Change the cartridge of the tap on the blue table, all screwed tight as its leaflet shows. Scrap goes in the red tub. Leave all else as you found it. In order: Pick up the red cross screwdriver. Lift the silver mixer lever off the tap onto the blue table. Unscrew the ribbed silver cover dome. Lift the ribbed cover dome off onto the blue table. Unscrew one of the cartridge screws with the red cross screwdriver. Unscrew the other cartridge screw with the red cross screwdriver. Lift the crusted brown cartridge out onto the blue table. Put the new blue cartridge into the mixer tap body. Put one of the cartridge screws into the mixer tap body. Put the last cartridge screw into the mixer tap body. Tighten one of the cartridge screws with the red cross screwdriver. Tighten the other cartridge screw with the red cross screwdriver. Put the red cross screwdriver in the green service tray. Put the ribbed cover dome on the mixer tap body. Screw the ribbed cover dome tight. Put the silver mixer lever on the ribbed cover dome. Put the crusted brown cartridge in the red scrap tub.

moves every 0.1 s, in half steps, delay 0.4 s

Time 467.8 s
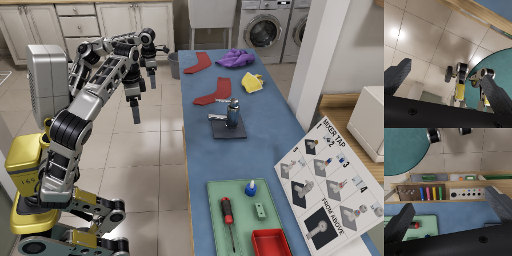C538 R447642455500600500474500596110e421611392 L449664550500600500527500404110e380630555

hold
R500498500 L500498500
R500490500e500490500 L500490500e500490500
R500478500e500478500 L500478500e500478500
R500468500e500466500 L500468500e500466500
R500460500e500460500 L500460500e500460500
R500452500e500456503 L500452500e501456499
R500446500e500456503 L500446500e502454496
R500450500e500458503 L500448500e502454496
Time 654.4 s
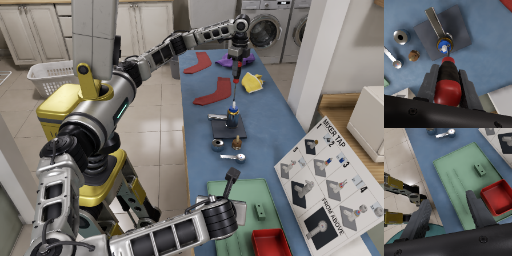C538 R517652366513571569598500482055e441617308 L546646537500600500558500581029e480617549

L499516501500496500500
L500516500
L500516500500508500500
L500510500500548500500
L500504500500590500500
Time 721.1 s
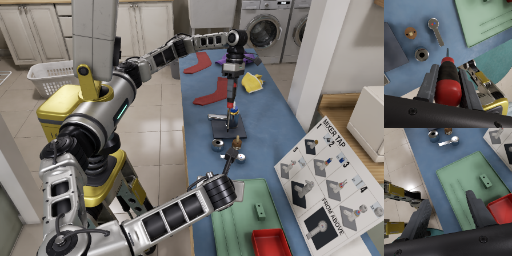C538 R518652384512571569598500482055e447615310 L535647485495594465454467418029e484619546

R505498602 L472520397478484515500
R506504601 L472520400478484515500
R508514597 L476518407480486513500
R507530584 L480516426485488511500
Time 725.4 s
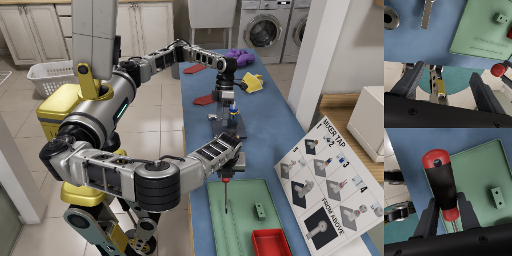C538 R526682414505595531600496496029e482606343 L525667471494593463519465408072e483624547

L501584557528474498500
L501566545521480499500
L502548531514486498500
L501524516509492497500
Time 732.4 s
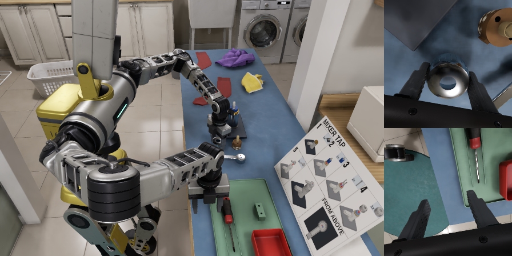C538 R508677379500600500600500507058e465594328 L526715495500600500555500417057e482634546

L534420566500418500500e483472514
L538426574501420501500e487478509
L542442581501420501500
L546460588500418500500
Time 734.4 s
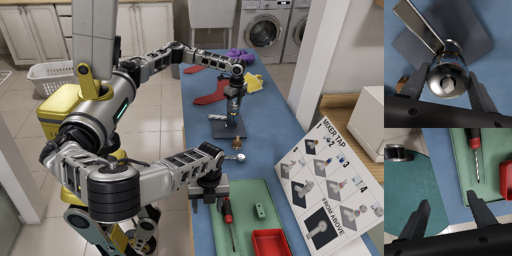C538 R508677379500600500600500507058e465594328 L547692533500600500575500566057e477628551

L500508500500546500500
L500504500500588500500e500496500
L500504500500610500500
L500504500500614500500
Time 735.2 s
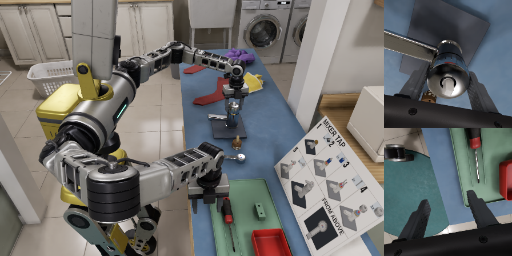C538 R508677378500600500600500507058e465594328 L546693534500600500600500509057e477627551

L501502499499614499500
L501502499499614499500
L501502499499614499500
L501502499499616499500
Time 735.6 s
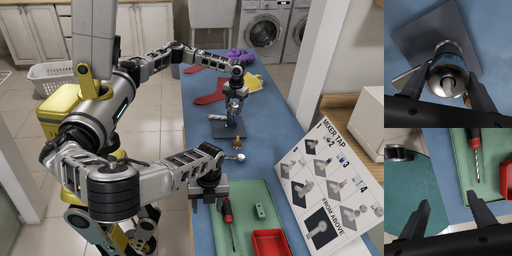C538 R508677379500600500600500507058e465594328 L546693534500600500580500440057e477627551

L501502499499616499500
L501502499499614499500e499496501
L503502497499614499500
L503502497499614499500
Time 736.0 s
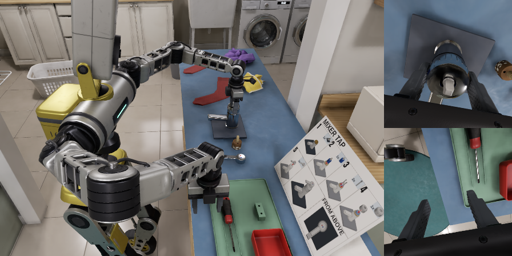C538 R508677379500600500600500507058e465594328 L546693534500600500500500400057e477628551

L503502497499614499500
L501502499500614500500
L501502499500614500500e500498500
L500502497499614499500
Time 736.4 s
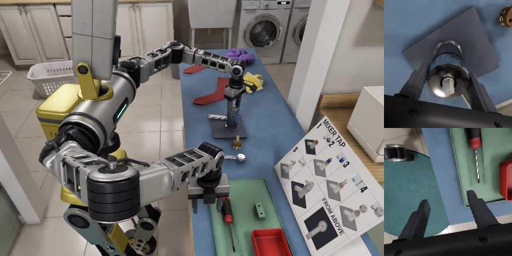C538 R508677379500600500600500507058e465594328 L546693534500600500433500426057e477627551

L500500497500614500500
L500500497500614500500
L500500497500614500500e500498500
L500500497500614500500
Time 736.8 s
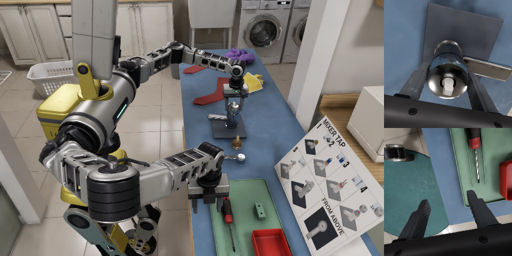C538 R508677379500600500600500507058e465594328 L546693534500600500400500510057e477628551

L500500497500614500500
L500500497500606500500
L500500497500568500500
L500500497500526500500
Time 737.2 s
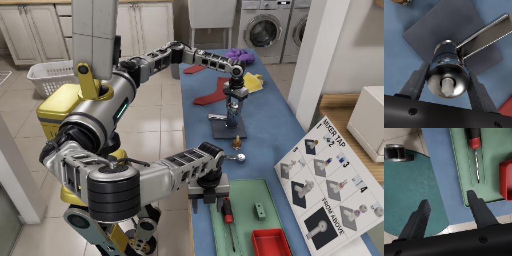C538 R508677379500600500600500507058e465594328 L547693534500600500440500580057e477628551

hold
hold
L500500497500500500511
hold
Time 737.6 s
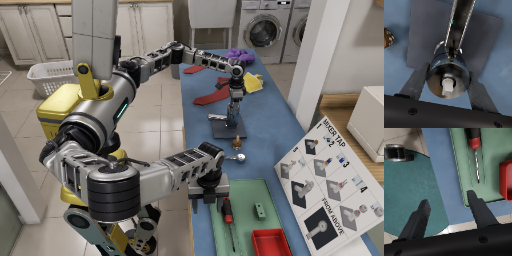C538 R508677379500600500600500507058e465594328 L547693534500600500497500600057e477628551

L500500500
hold
L500500503500490500500
L500500500500450500500e499492501
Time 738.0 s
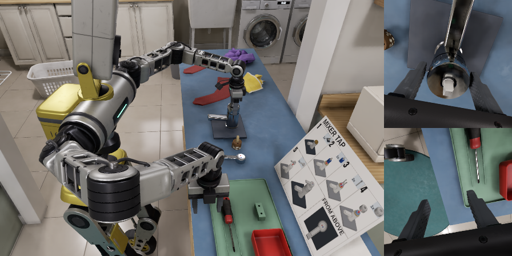C538 R508677379500600500600500507058e465594328 L547693533500600500498500600068e477628551

L500500500500406500500
L500498500500384500500
L500500500500380500500
L500502500500380500500
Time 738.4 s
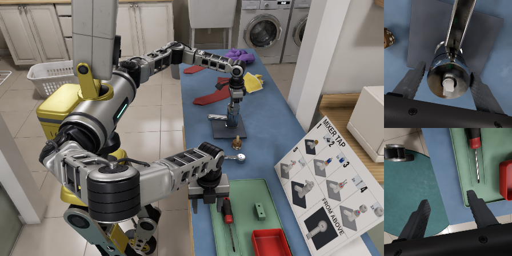C538 R508677379500600500600500507058e465594328 L547693533500600500491500600068e477628551

L500500500500378500500
L500500500499378501500e500494500
L500500500499380501500
R500500500 L500500500500380500500
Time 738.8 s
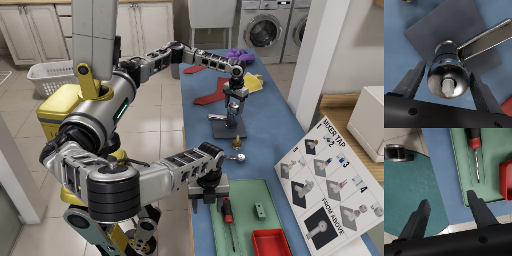C538 R508677379500600500600500507058e465594328 L547693533500600500420500560068e477627551

L500500500500378500500
L500500500500378500500
L500500500500380500500
L500500500500380500500e503494500
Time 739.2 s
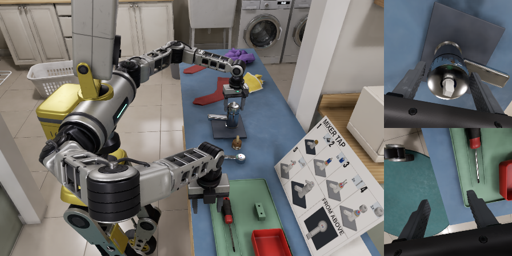C538 R508677378500600500600500507058e465594328 L547693533500600500403500476068e477627551

L500500500499378501500
L500498500499378501500
L500500500500380500500
L500500500500380500500
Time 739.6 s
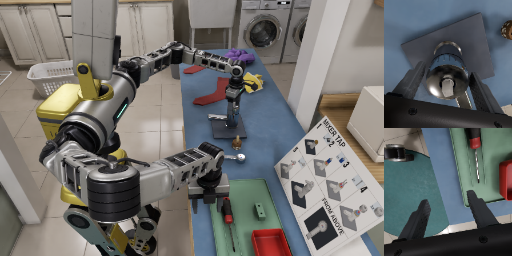C538 R508677379500600500600500507058e465594328 L547693533500600500457500410068e477628551

L500502500500380500500
L500500500500378500500
L500500500500378500500e500496500
L500500500500380500500
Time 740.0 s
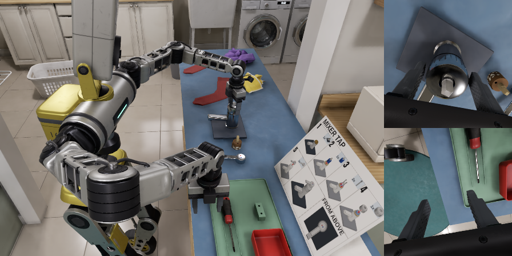C538 R508677379500600500600500507058e465594328 L547693533500600500533500405068e477627551

L500500500500388500500
L500500500500428500500
L500500500500472500500
hold
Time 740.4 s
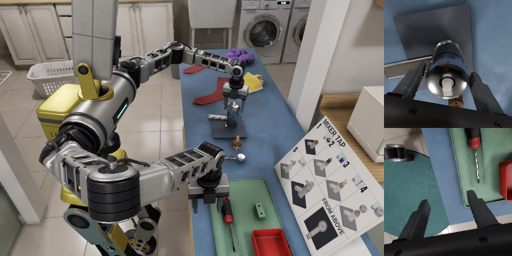C538 R508677379500600500600500507058e465594328 L547693534500600500597500476068e477628551

hold
L500500500499502499460
L500500500500500500460
L500500500500500500460
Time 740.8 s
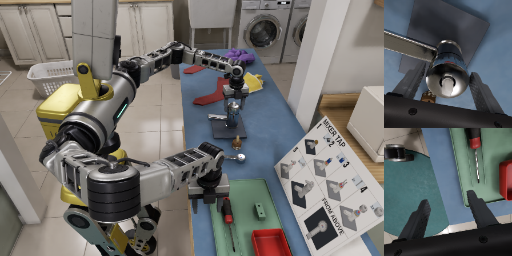C538 R508677379500600500600500507058e465594328 L547693533500600500598500519068e477628551

L500500500500500500490
L500500500500508500490
L500500500500550500490
L500500500500594500500
L501500501500616500500e500496500
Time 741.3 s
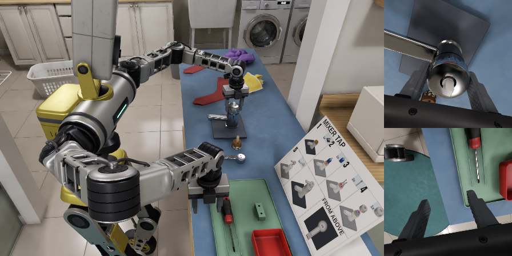C538 R508677379500600500600500507058e465594328 L546693533500600500598500519057e477628551

L501500501500620500500
L501500501500622500500
L503500500500622500500
L503500500500620500500e500496500
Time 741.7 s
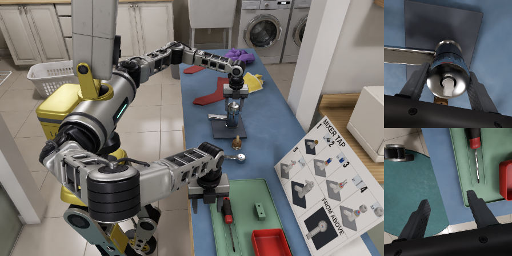C538 R508677379500600500600500507058e465594328 L546693533500600500599500484057e477628551

L503500500500620500500
L503500500500622500500
L504500499500622500500
L503500497500622500500
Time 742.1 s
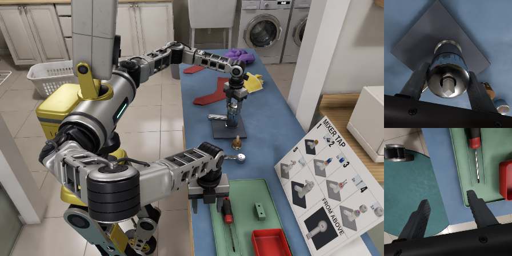C538 R508677379500600500600500507058e465594328 L546693534500600500550500414057e477628551

L503500497499622499500e503492500
L503500497499622499500
L503500497499622499500
L503500497499622499500
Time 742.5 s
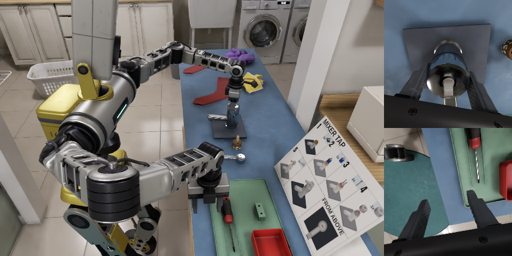C538 R508677379500600500600500507058e465594328 L546693534500600500465500406057e477628551

L502500496499620499500
L502500496499620499500
L502500496499622499500
L502500496499622499500e500496500
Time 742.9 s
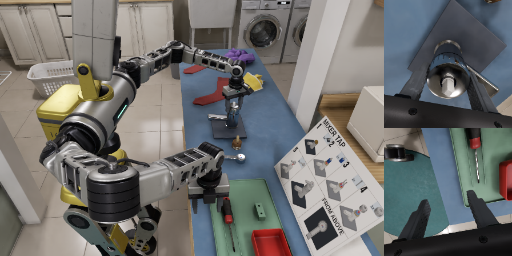C538 R508677379500600500600500507058e465595328 L546693534500600500405500468057e477627551

L500500497499622499500
L500500497499622499500
L500500497500614500500
L500500497500572500500
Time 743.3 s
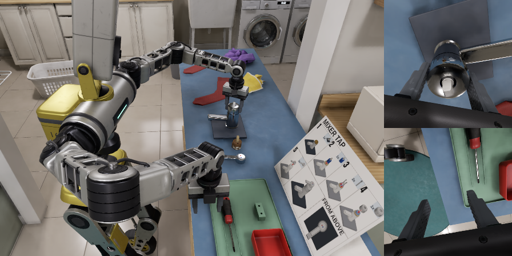C538 R508677379500600500600500507058e465595328 L547693534500600500415500553057e477628551

hold
L499500499500504500500
hold
L499500499500500500511
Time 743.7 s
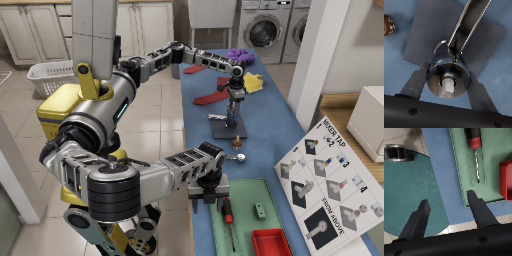C538 R508677379500600500600500507058e465594328 L547693534500600500486499599057e478628551

hold
hold
hold
L500500500500492500500
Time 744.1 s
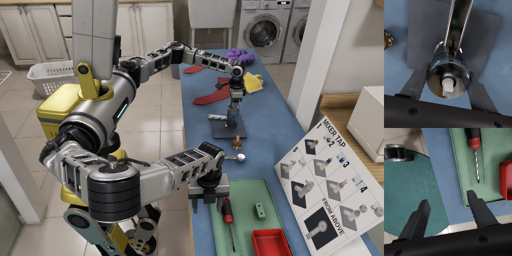C538 R508677379500600500600500507058e465594328 L547693534500600500498500600057e477628551

L500500500500450500500
L500500500500406500500
L500500500500384500500e499492501
L500500500499380499500
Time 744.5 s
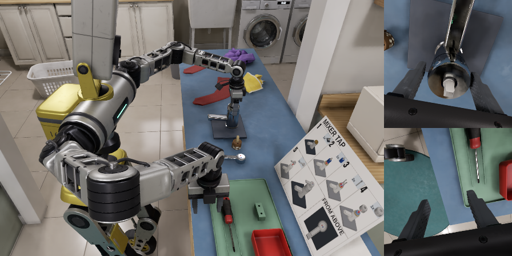C538 R508677379500600500600500507058e465594328 L547693533500600500498500600068e477628551

L500498500499380499500
L500500500499380501500
L501500501499380501500
L500502500500378500500
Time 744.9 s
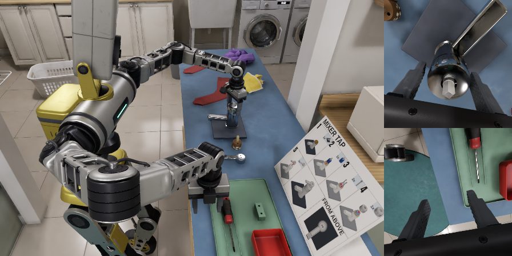C538 R508677379500600500600500507058e465594328 L546693533500600500445500583068e477627551

L500500500500378500500
L500500500499380501500e504494499
L500500500499380501500
L500498500500380500500
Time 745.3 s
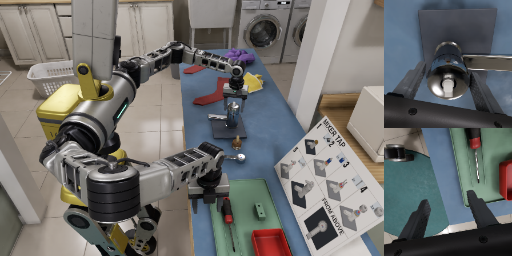C538 R508677379500600500600500507058e465594328 L547693533500600500401500511068e477628551

L499500501501380501500
L500500500500378500500
L501500499500378500500
L500500500499380501500e500496500
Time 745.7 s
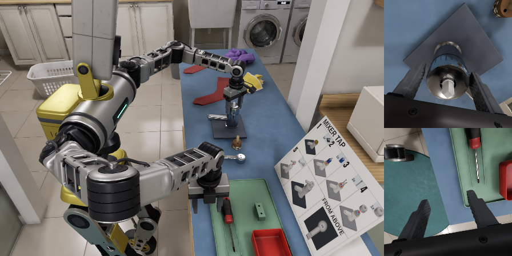C538 R508677379500600500600500507058e465594328 L547693533500600500422500438068e477627551

L500500500499380501500
L500500500500380500500
L499502501500380500500
L500500500500378500500
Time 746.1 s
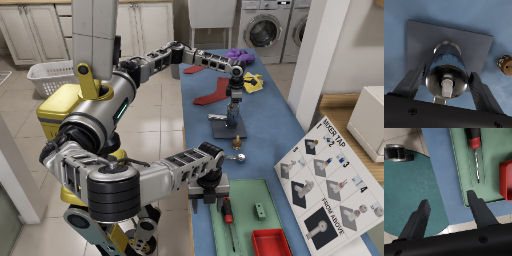C538 R508677379500600500600500507058e465594328 L547693533500600500499500400068e477628551

L500500500500378500500
L500500500500388500500e499492501
L500500500500428500500
hold
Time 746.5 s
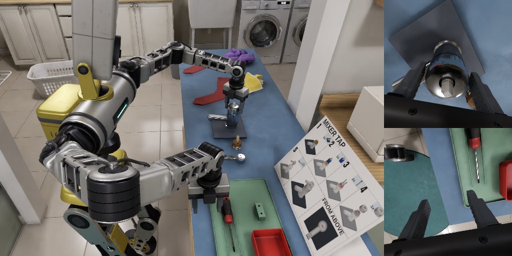C538 R508677379500600500600500507058e465594328 L547693533500600500583500444068e477628551

hold
hold
L500500500500500500460
L500500500500500500460
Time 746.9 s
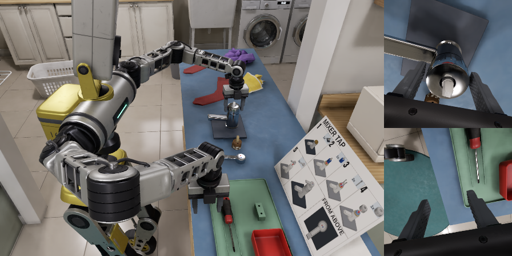C538 R508677379500600500600500507058e465594328 L547693534500600500599500512068e478627551

L500500500500500500460
L500500500500500500490
L500500500500526500490
L500500500500574500490
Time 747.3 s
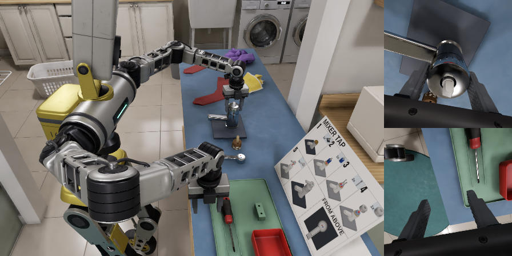C538 R508677379500600500600500507058e465594328 L546693533500600500598500517057e478627551

L501500501500608500500
L501500501500618500500
L503500500499620499500
L503500500499620499500
L503500500499622499500e499492501
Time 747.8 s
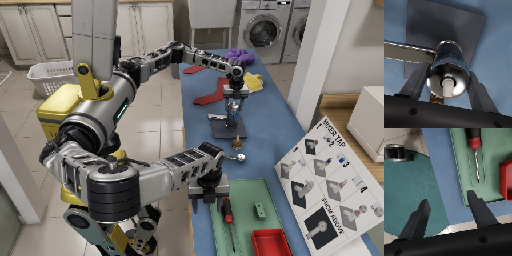C538 R508677379500600500600500507058e465594328 L546693533500600500600500493057e477627551

L503500500499622499500
L503500500499620499500
L504500499499620499500
L503500497499620499500
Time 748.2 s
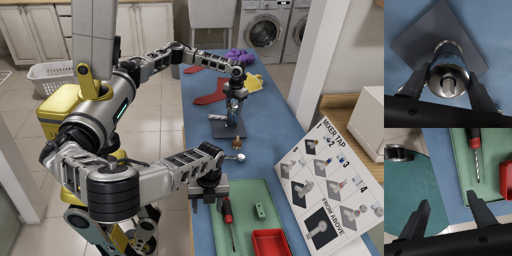C538 R508677379500600500600500507058e465594328 L546693534500600500559501419057e477628551

L503500497499622499500
L503500497499622499500
L503500497499620499500e504496499
L503500497500620500500
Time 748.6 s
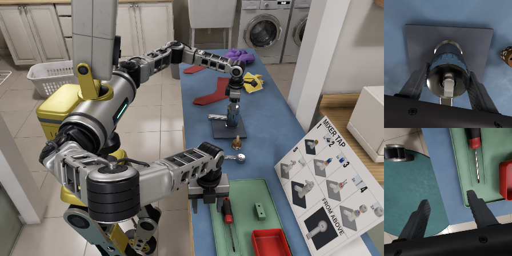C538 R508677379500600500600500507058e465594328 L546693534500600500475500403057e477627551

L502500496500622500500
L502500496500622500500
L502500496500620500500
L500500497500620500500
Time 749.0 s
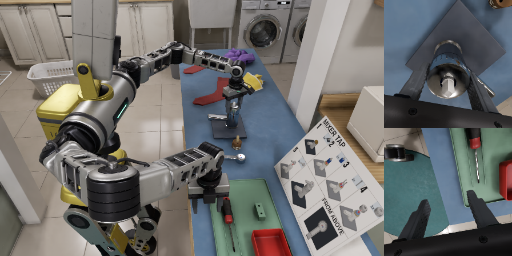C538 R508677379500600500600500507058e465594328 L546694534500600500409500458057e477627551

L500500497500622500500e499492501
L500500497500622500500
L500500497500620500500
L500500497500594500500
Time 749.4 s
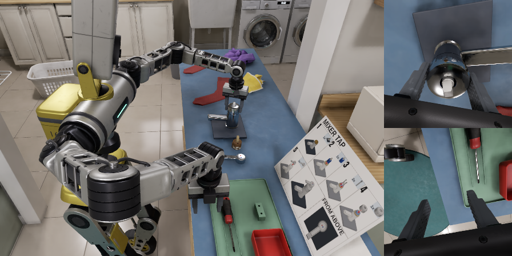C538 R508677379500600500600500507058e465594328 L547694534500600500406500533057e477628551

L499500499500548500500
hold
L499500499
hold
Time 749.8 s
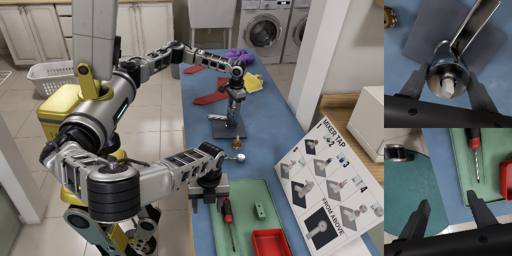C538 R508677379500600500600500507058e465594328 L547694534500600500476500597057e477627551

L499500499500500500510
hold
hold
hold
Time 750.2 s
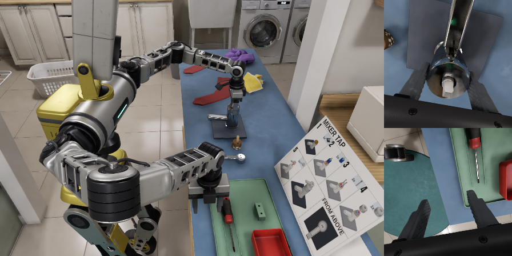C538 R508677379500600500600500507058e465594328 L547694534500600500498500600057e477627551

L500500500500472500500
L500500500500426500500
L500500500500394500500
L500500500500382500500
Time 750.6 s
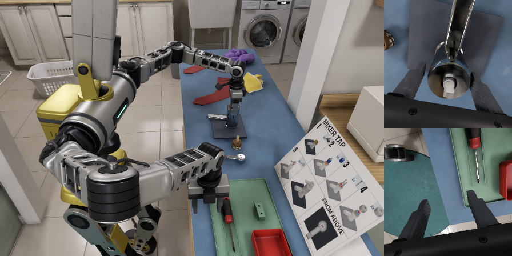C538 R508677378500600500600500507058e465594328 L547694533500600500498500600067e477627551

L500500500500380500500e499492501
L500500500500380500500
L501498501500380500500
L500500500499378501500
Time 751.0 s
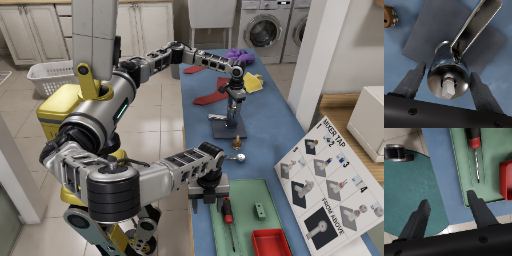C538 R508677379500600500600500507058e465594328 L546694533500600500454500589067e477628551

L500500500500378500500
L500500500500380500500
L500500500500380500500
L500500500500380500500e500496500
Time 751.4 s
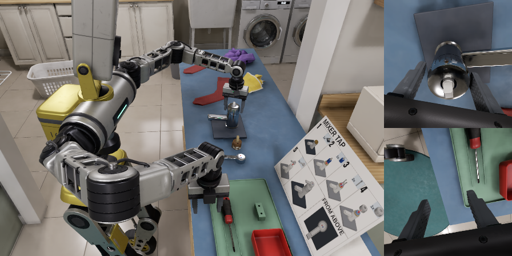C538 R508677379500600500600500507058e465595328 L547694533500600500402500521067e477627551

L500500500499380501500
L500500500497380500500
L500502500500380500500
L500500500500380500500
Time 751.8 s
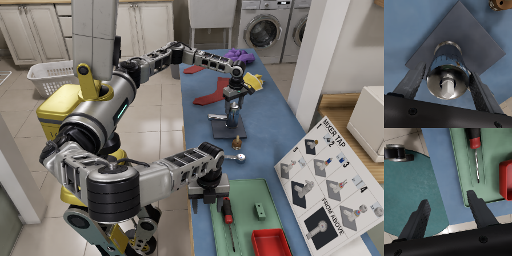C538 R508677379500600500600500507058e465595328 L547694533500600500415500447067e477628551

L499500499500380500500e503494500
L500500500500380500500
L500498500500380500500
L500500500499380501500
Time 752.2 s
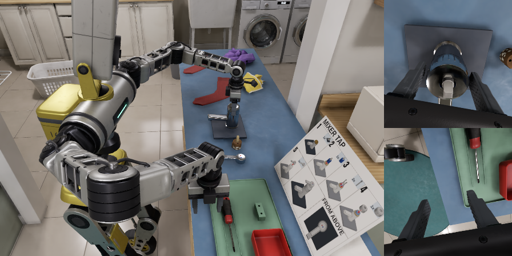C538 R508677379500600500600500507058e465594328 L547694534500600500498500400067e477628551

L500500500500380500500
L500500500500380500500
L500500500500406500500
L499500501500452500500
